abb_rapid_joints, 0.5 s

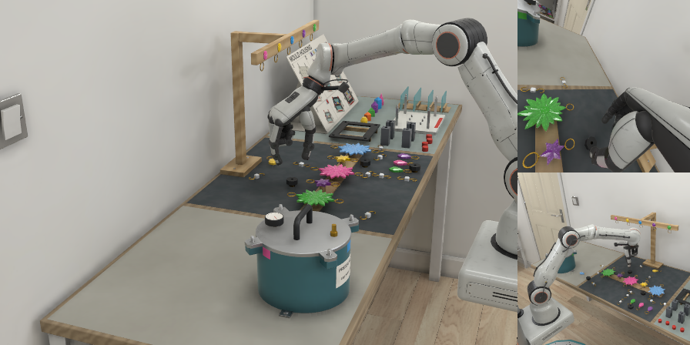R joints 20 33 76 18 74 -104, 718 -99 96, -3 0 -100, 67 74 -2, 38, tips 21 25 176, 22 107 178, 8 62 106, -14 57 94, -30 56 85. Torso joints 374. Base. Camera -49 1576 790, 43 -82 -37, -89 -45 -3
MoveAbsJ [19.8,33.3,76.0,17.9,73.5,-103.7], vmax, fine, tool0;
g_MoveTo 37.7;
Set_thumb [20.9,25.5,176.2];
Set_index [21.6,107.0,178.2];
Set_middle [8.4,62.0,105.7];
Set_ring [-14.2,57.3,94.4];
Set_little [-30.0,55.5,84.9];
Set_torso [374.3];
Set_base [0.0,0.0,0.0];

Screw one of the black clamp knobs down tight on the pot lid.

MoveAbsJ [20.6,35.8,77.7,21.7,69.6,-108.3], vmax, fine, tool0;
g_MoveTo 37.6;
Set_thumb [20.9,25.8,176.2];
Set_index [21.4,107.1,178.2];
Set_middle [8.4,62.0,106.1];
Set_ring [-14.2,57.3,94.5];
Set_little [-30.3,55.5,85.3];
Set_base [0.1,0.1,0.0];
